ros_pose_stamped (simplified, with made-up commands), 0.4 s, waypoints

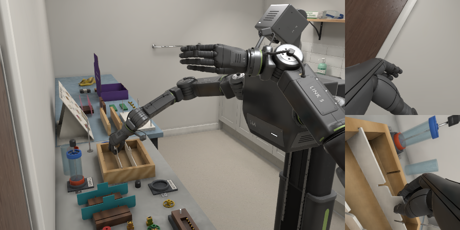R 551 -469 936, -1 -46 -89, 100 8 -5, 0, tips 13 33 105, 20 47 106, 6 45 106, -8 34 53, -18 33 48. L 464 145 1434, 52 -84 -15, -83 -46 -30, 81, tips 13 10 103, 18 -89 104, 3 -89 105, -11 -90 102, -24 -88 86. Base. Camera 794 810 1535, -35 -88 -32, -93 38 0
right_pose: {position: {x: 0.5507, y: -0.4690, z: 0.9357}, orientation: {x: 0.656, y: 0.718, z: -0.175, w: 0.156}}
right_gripper: {position: 0.0002}
right_thumb: {thumb_x: 0.0126, thumb_y: 0.0330, thumb_z: 0.1053}
right_index: {index_x: 0.0199, index_y: 0.0471, index_z: 0.1056}
right_middle: {middle_x: 0.0056, middle_y: 0.0445, middle_z: 0.1057}
right_ring: {ring_x: -0.0083, ring_y: 0.0344, ring_z: 0.0530}
right_little: {little_x: -0.0181, little_y: 0.0329, little_z: 0.0480}
left_pose: {position: {x: 0.4639, y: 0.1446, z: 1.4340}, orientation: {x: 0.598, y: -0.468, z: 0.611, w: 0.224}}
left_gripper: {position: 0.0806}
left_thumb: {thumb_x: 0.0126, thumb_y: 0.0103, thumb_z: 0.1033}
left_index: {index_x: 0.0178, index_y: -0.0890, index_z: 0.1043}
left_middle: {middle_x: 0.0033, middle_y: -0.0895, middle_z: 0.1053}
left_ring: {ring_x: -0.0106, ring_y: -0.0901, ring_z: 0.1021}
left_little: {little_x: -0.0237, little_y: -0.0879, little_z: 0.0857}
base: {forward: 0.0000, left: 0.0000, turn_left: 0.000}

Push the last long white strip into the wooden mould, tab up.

right_pose: {position: {x: 0.5507, y: -0.4687, z: 0.9300}, orientation: {x: 0.656, y: 0.718, z: -0.176, w: 0.155}}
right_gripper: {position: 0.0026}
right_thumb: {thumb_x: 0.0126, thumb_y: 0.0319, thumb_z: 0.1053}
right_index: {index_x: 0.0200, index_y: 0.0491, index_z: 0.1057}
right_middle: {middle_x: 0.0056, middle_y: 0.0455, middle_z: 0.1058}
right_ring: {ring_x: -0.0084, ring_y: 0.0340, ring_z: 0.0536}
right_little: {little_x: -0.0178, little_y: 0.0329, little_z: 0.0484}
left_pose: {position: {x: 0.4637, y: 0.1445, z: 1.4341}, orientation: {x: 0.597, y: -0.468, z: 0.612, w: 0.224}}
base: {forward: 0.0000, left: -0.0002, turn_left: 0.000}
